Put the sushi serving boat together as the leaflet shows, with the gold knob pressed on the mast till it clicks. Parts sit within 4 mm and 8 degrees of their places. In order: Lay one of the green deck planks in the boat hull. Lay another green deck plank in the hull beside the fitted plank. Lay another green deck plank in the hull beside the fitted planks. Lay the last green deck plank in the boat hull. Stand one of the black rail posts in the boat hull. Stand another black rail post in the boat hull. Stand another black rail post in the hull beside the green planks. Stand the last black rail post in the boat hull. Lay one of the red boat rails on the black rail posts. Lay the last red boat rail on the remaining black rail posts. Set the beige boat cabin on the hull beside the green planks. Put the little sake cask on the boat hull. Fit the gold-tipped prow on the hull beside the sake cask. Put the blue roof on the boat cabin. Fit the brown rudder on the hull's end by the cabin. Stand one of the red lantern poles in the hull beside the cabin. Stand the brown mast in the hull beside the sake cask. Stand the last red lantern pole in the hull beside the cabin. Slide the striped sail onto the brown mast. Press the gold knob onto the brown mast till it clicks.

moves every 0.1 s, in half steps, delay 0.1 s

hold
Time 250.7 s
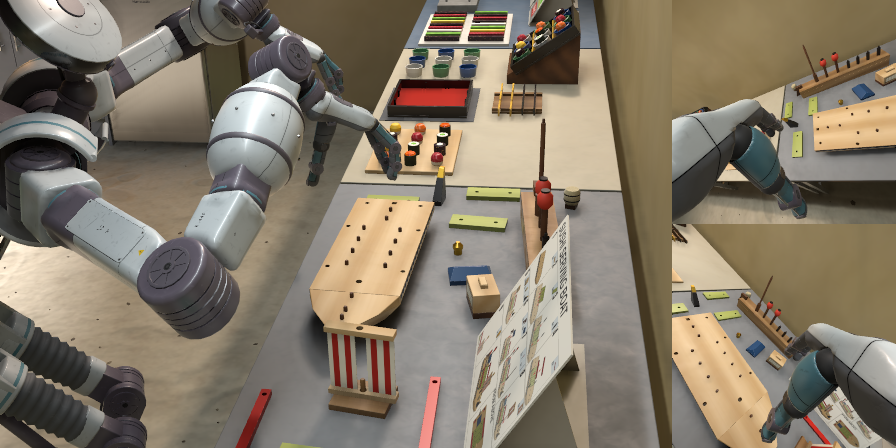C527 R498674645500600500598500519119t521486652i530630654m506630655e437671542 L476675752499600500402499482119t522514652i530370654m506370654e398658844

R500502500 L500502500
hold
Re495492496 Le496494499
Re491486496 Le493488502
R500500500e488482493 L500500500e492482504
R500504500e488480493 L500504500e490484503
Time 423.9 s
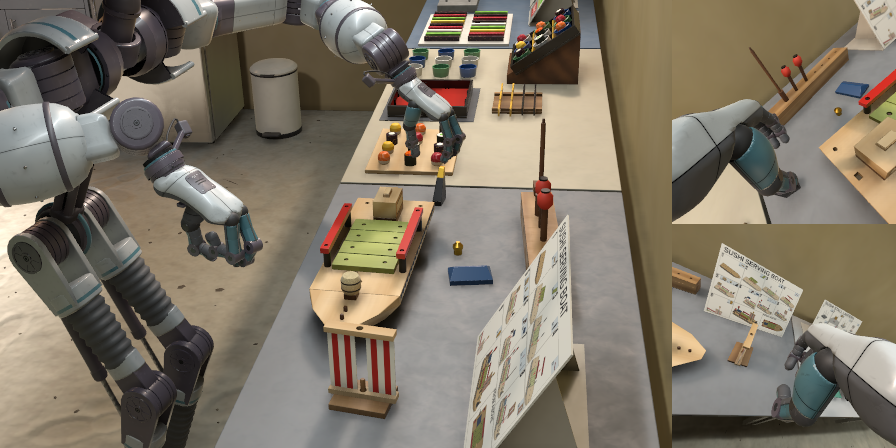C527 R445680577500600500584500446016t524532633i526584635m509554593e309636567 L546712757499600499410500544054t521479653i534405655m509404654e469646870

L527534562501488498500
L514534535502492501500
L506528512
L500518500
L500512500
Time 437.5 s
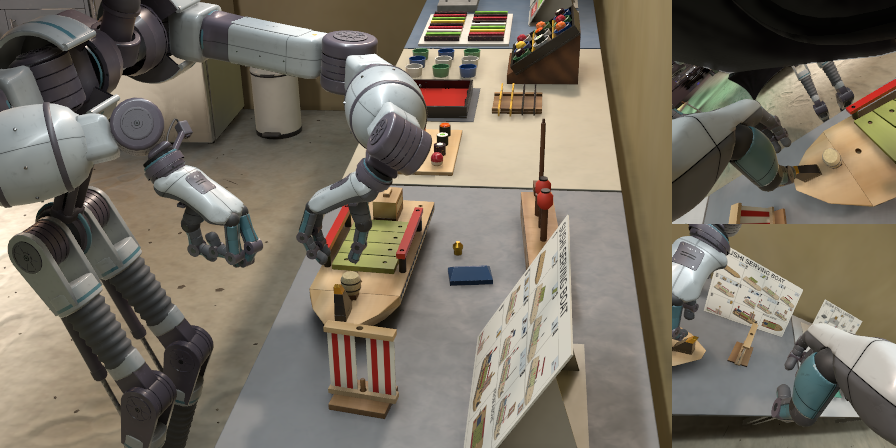C527 R445680577500600500584500446016t524532633i526584635m509554593e310636567 L490702622497600499597502476034t521469653i534415655m509415654e501645719

Lt500502501i499497501m499501500
Lt499512502i497485503m498512493
Lt499527502i494472502m498523472
Lt501535499i491466498m500528450
Lt501529497i491474496m501516458
Lt501518497i494485496m501505475
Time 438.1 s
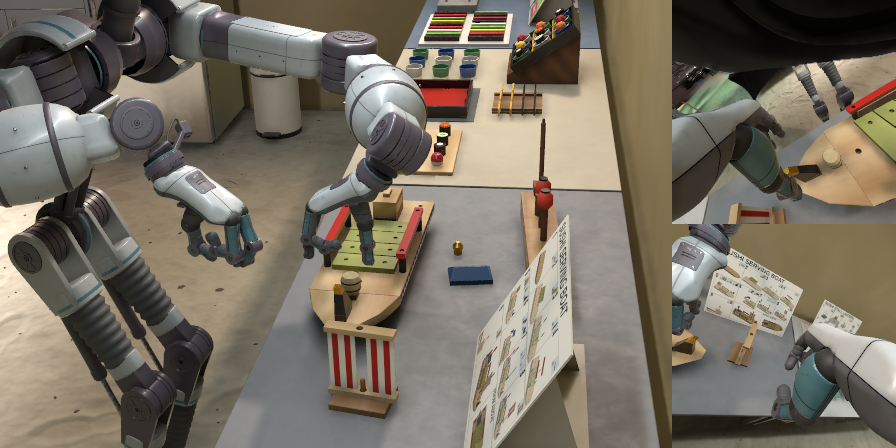C527 R445680577500600500584500446016t524532633i526584635m509554593e309636567 L490702622497600499597502476068t521501655i526380656m507444612e501645719

Lt500509498m501502490
Lm500501493
Lt500497501i500501500m500500495
L505500504500498500500t500492501i500504501m500499497
L513500509500492500500t500489501i500507501
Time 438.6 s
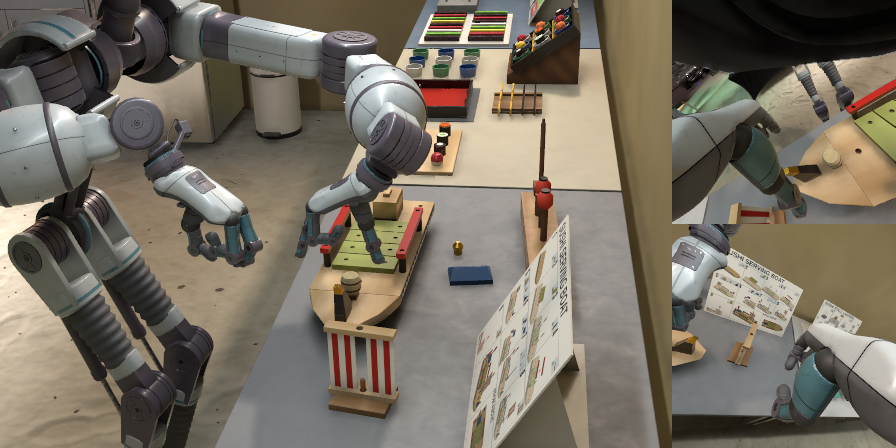C527 R445680577500600500584500446016t524532633i526584635m509554593e309636567 L490702622497600499597502476082t521512653i522372653m508446593e501645719

L525500520500484500500t500489500i499509501
L536500529500478500500t500490500i500510501
L546500536499472502500t500490500i500510500e528500557
L554500542500468503500t500490500i500510500
L560500546502464501500t500490497i500510500
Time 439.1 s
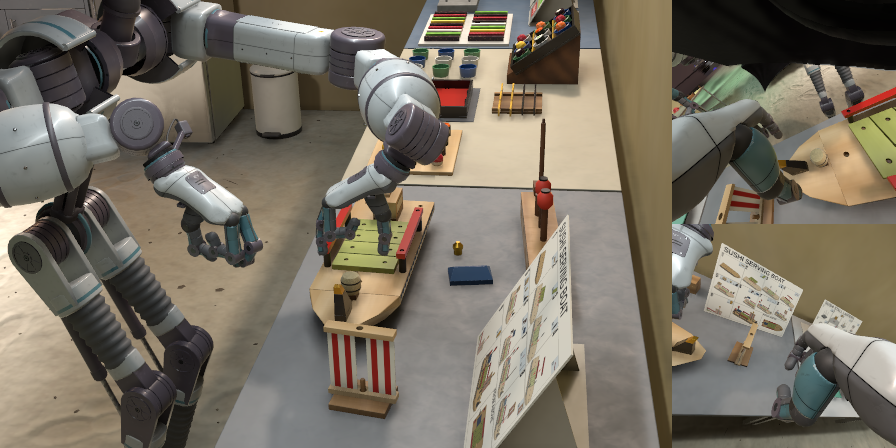C527 R445680577500600500584500446016t524532633i526584635m509554593e309636567 L499702628497600499600503494056t521494653i522388655m509446593e505645728

L561502549500462500500t500495499i500510494
L561502549500462500500t500497497i500505497e525502580
L562502550500462500500t500498496i500502497e522498578
L563500549500462500500t500494500i500505501m500500499e518498577
L562500548500462500500t500502502i500501497m500500501e515500575
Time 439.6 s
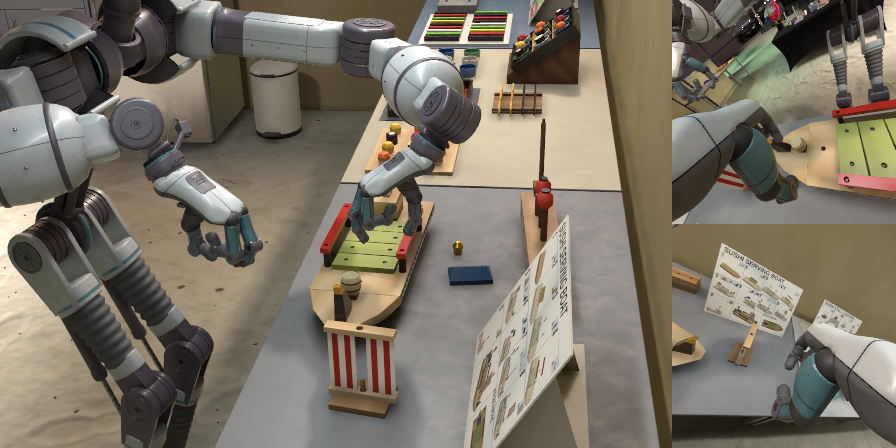C527 R445680577500600500584500446016t524532633i526584635m509554593e309636567 L515702641498600499596502528042t522485649i522399651m509446593e512646747

L561502549499462502500t500500497i500500497m500500501e513500574
L561500549500462500500t498500496
L561502549500462500500t497499496
L559504548500462500500t500501499m500500499
L561508549500462500500e503500567
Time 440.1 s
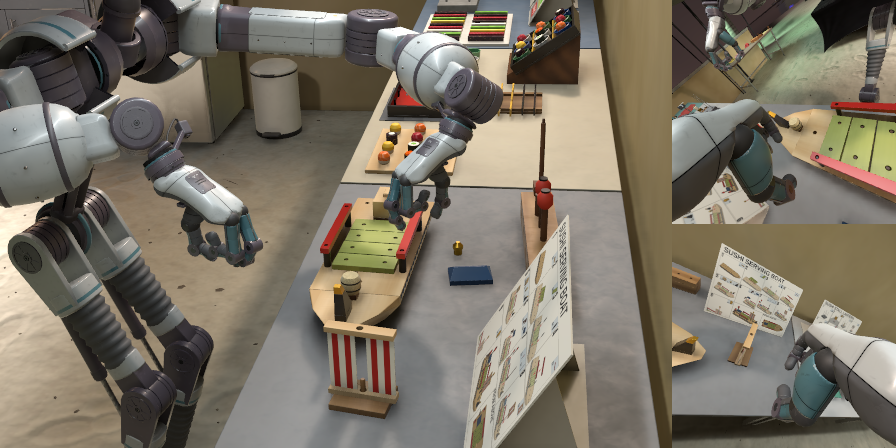C527 R445680577500600500584500446016t524532633i526584635m509554593e309636567 L530703653498600499581502559040t520484647i522400648m509446593e515646766

L560510546500462500500e501496563
L560516546500462500500e498500560
L557524547500462500500e498506558
L556530546501462498500
L552538541501462498500
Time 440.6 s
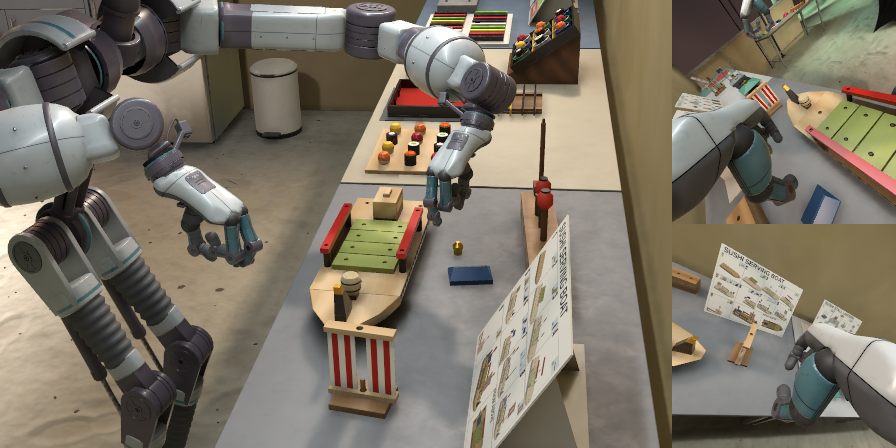C527 R445680577500600500584500446016t524532633i526584635m509554593e309636567 L546707665498600499556502583041t521485647i522400648m509446593e515646782

L547546537500462497500
L541556532498462499500
L530564527498464499500e492516541
L523568519501464498500
L515566511501466498500
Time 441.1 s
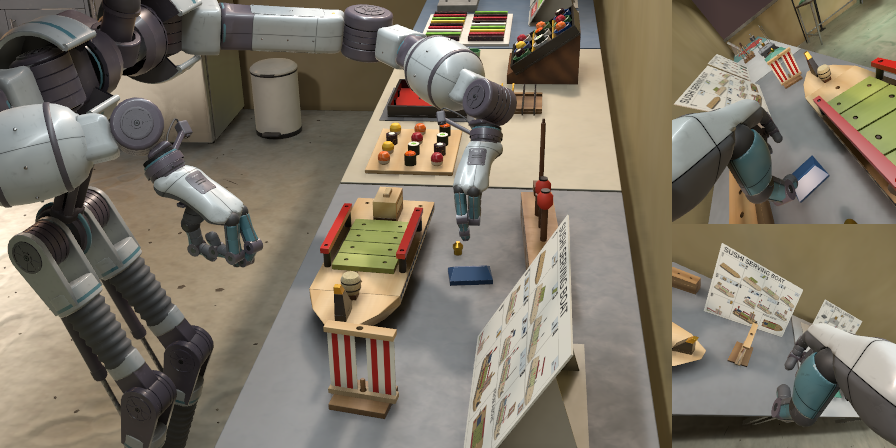C527 R445680577500600500584500446016t524532633i526584635m509554593e309636567 L556721674498600499525501597041t521485647i522400648m509446593e513650793

L506560505500470497500
L502548501500478497500
L499534502498488499500
L500520500e499502502
L500512500e500498500
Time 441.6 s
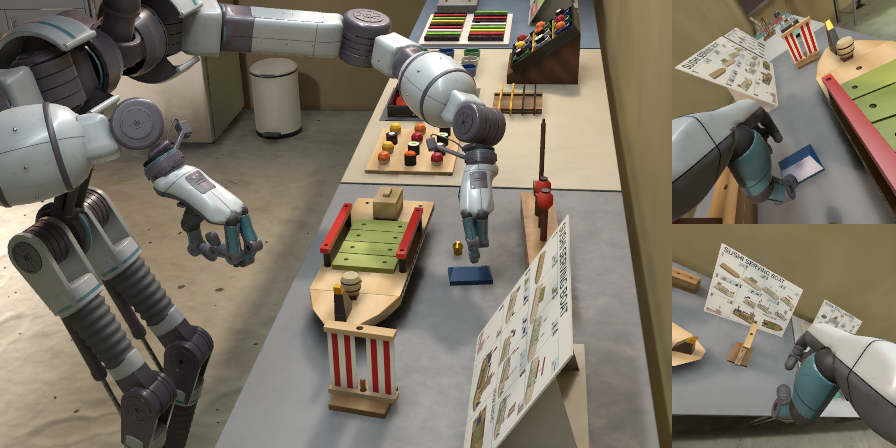C527 R445680577500600500584500446016t524532633i526584635m509554593e309636567 L558733675499600500505501600041t521485647i522400648m509446593e512654797

L501504498501500498500e501498498
L497506500e500502500
hold
hold
hold
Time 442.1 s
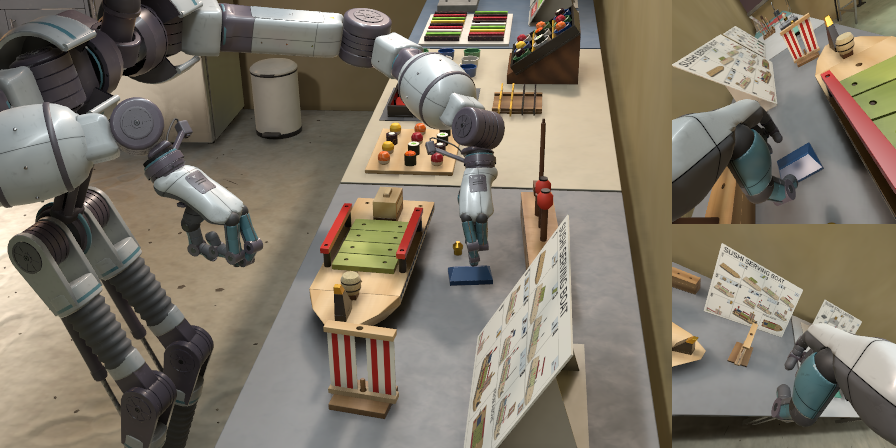C527 R445680577500600500584500446016t524532633i526584635m509554593e310636567 L558735675499600500505500600041t521485647i522400648m509446593e512654797

hold
L501500498
L501508498
L501516498
L500528497
L500536497
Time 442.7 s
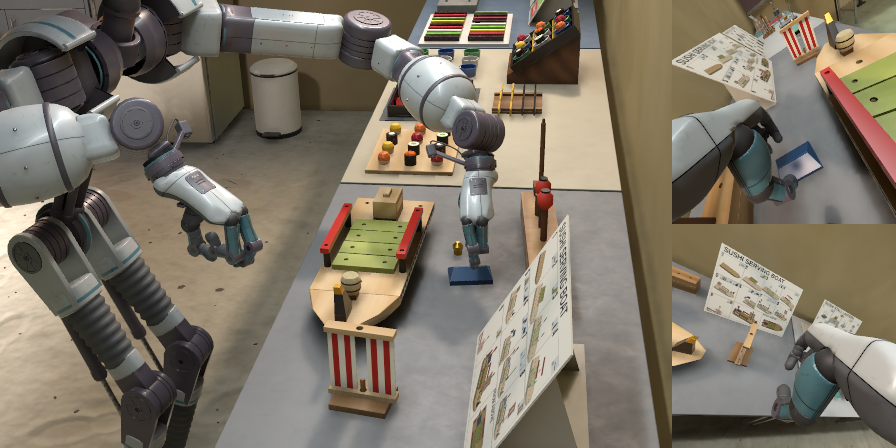C527 R445680577500600500584500446016t524532633i526584635m509554593e310636567 L558737675499600500505500600041t521485647i522400648m509446593e512655797

L498540499
L500538500
L500532500e496514495
L500524500e498508496
L500512500e498504499
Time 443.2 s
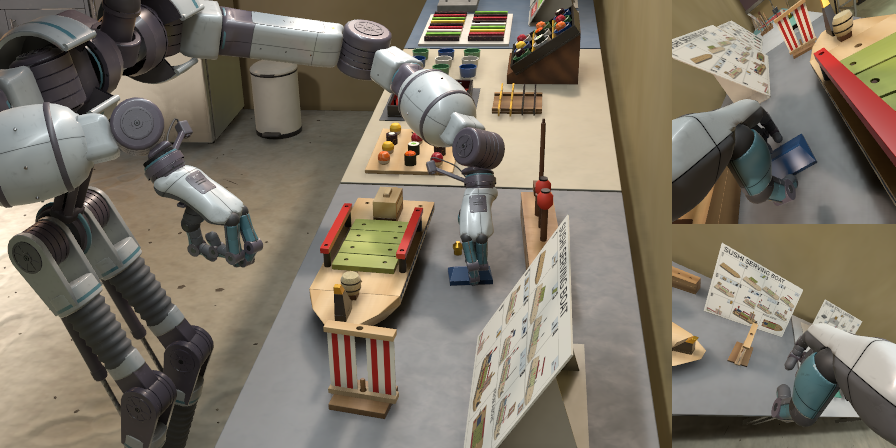C527 R445680577500600500584500446016t524532633i526584635m509554593e310636567 L558746675499600500505500600041t521485647i522400648m509446593e511661795

L499506502e499502502
Le500498503
hold
L500502500t501498497i501501497
L500510500t502495492i502505492
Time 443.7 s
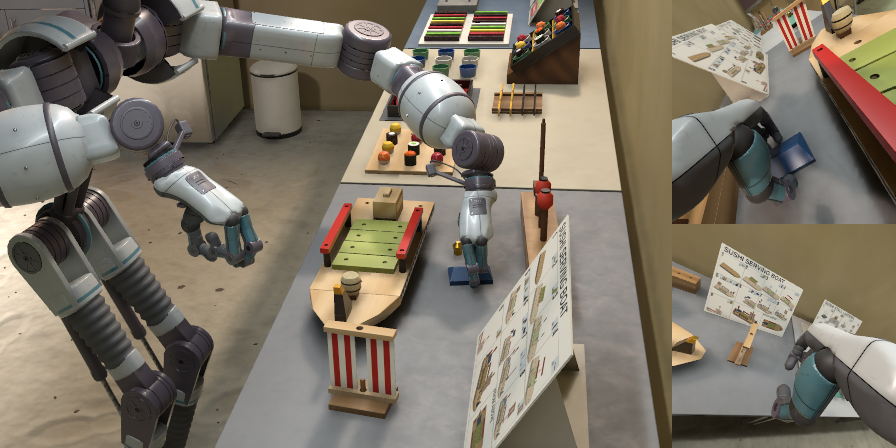C527 R445680577500600500584500446016t524532633i526584635m509554593e310636567 L558747675499600500505500600041t521485647i522400648m509446593e511661794

L500520500t502495492i502505492
L500518500t502495492i502504492
Lt500497500i500501501
Lt500494502i500507502m500500497
Lt500489501i501512500m500500496
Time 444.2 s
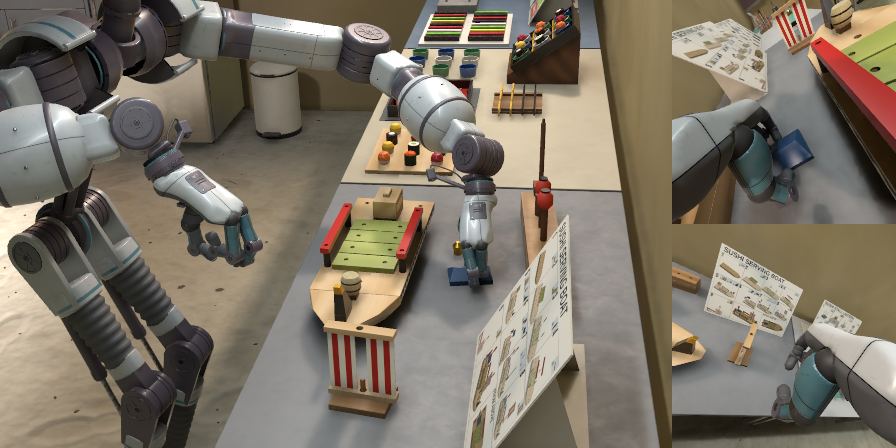C527 R445680577500600500584500446016t524532633i526584635m509554593e310636567 L558750675499600500505500600033t524479638i524405640m509446592e511663794

Lt500486499i501514498
L502508501499500502500t501486497i502513496m500500496
Lm500500496
Lm500500496
L500504500500500500500m500500496
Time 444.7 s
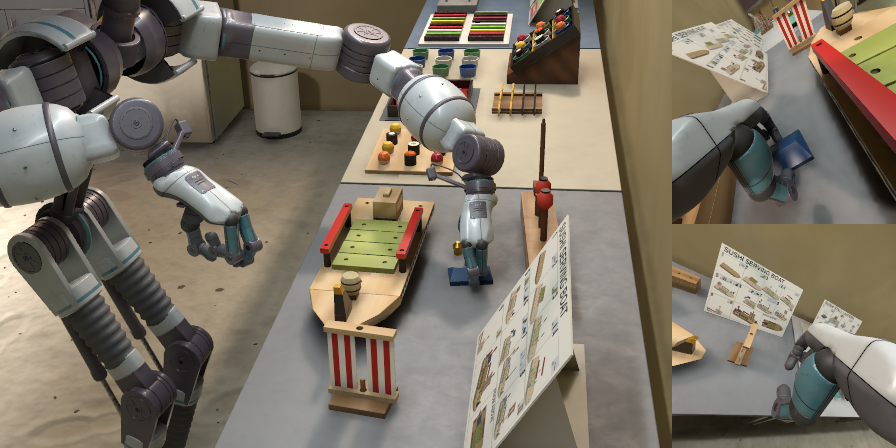C527 R445680577500600500584500446016t524532633i526584635m509554593e310636567 L558749675499600500505500600032t523478639i524406640m509445585e511663794

L500494500500498500500
L500478500500494500500m500500496
L500456500500486500500e504462518
L498438503500478500500e506446526
L495422506498470499500i502513496m500499499e504432535
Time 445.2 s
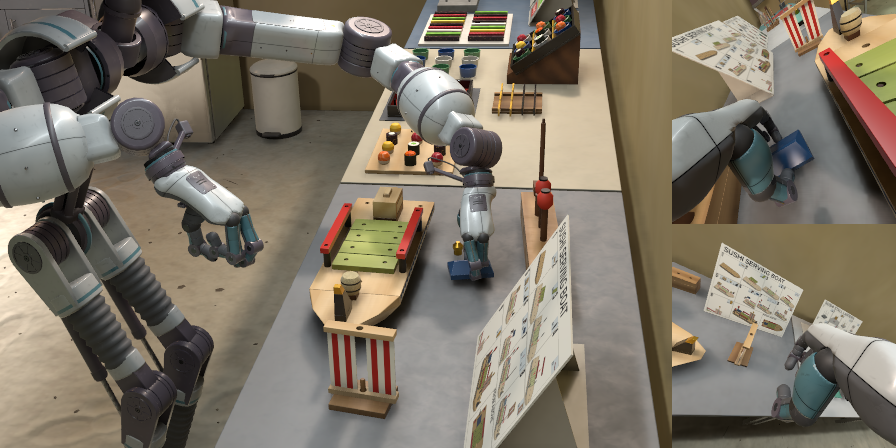C527 R446680577500600500584500446016t524532633i526584635m509554593e310636567 L558744675499600500497500600032t523478639i524406640m509445580e511659796

L492416511500464500500e502426541
L487412518500462500500e500422544
L480416525500462500500e495428548
L474418533500462500500e488436553
L467424542500462503500e484446560
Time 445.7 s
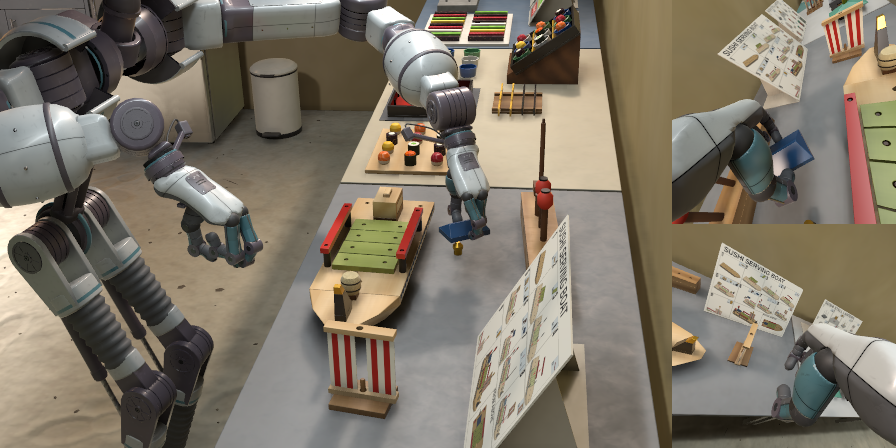C527 R446680577500600500584500446016t524532633i526584635m509554593e309636567 L555722679500600500466500594032t523478639i524406640m509444579e511641807

L458442554500462503500e479460566
L454452560502462501500
L450464565500462500500
L446478570502460501500
L442492572502460501500e470500562
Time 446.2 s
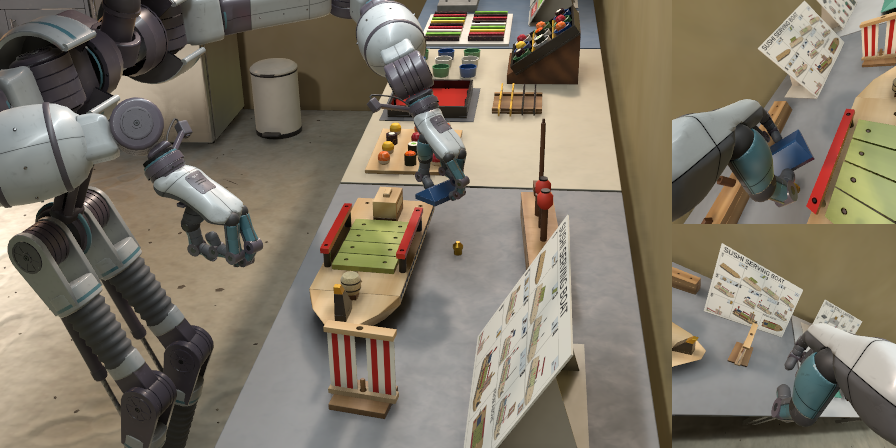C527 R445680577500600500584500446016t524532633i526584635m509554593e309636567 L543709694499600499436500577032t523478639i524406640m509444579e506631824

L442498572502462501500e469500559
L442504572502462501500e470504555
L442510572503462502500e472510549
L444512570503462502500e474510543
L445518569503462502500e476512537
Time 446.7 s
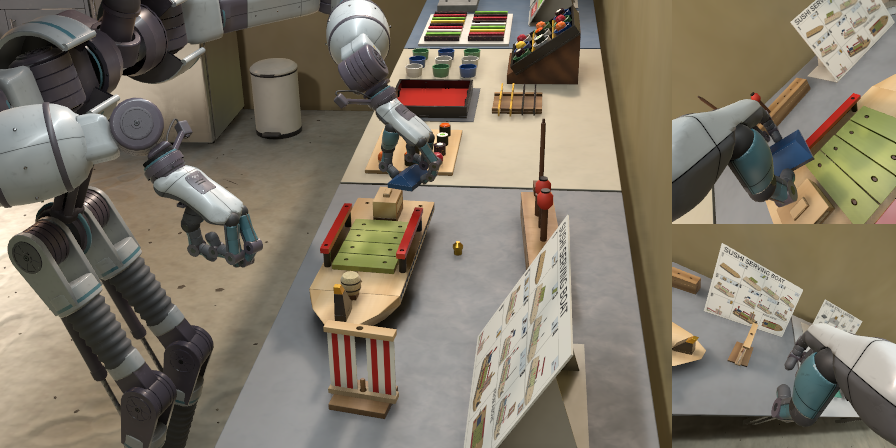C527 R445680577500600500584500446016t524532633i526584635m509554593e309636567 L528709713499600499413500550032t523478639i524406640m509444579e497633839

L453526557502466501500e482512524
L465532544502474501500e488518513
L480534525503484502500e498516503
L493528510504492501500
L499520502503496500500
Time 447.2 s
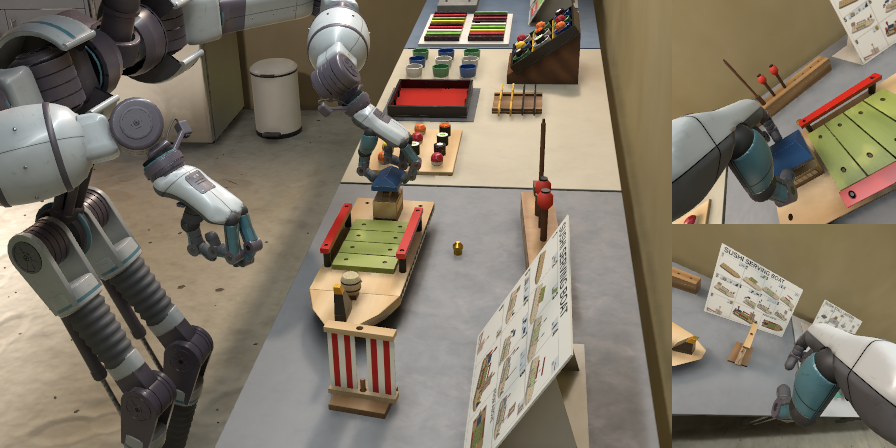C527 R445680577500600500584500446016t524532633i526584635m509554593e309636567 L519715725499600499404499528032t523478639i524406640m509444579e492636846

L500512500502498501500
L500506500
hold
hold
hold
L500502500
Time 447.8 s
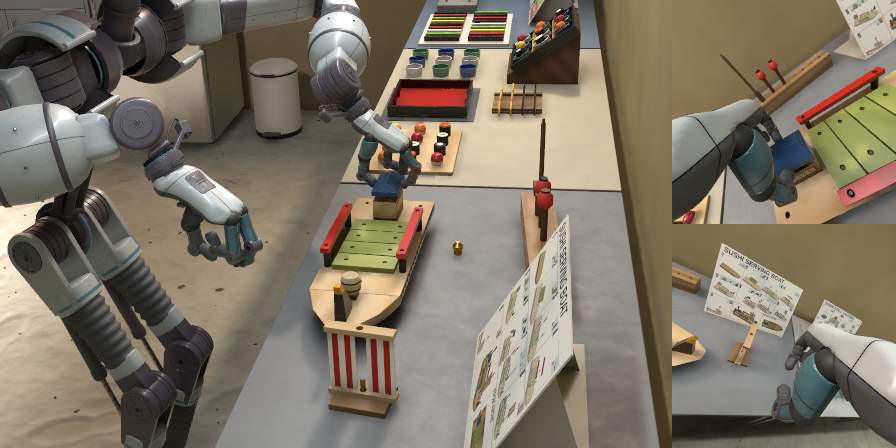C527 R445680577500600500584500446016t524532633i526584635m509554593e310636567 L519717725499600500404499527032t523478639i524406640m509444579e493638845

L497506500500498503500
L494510501501498506500
L497510500
L500512500
L500512500
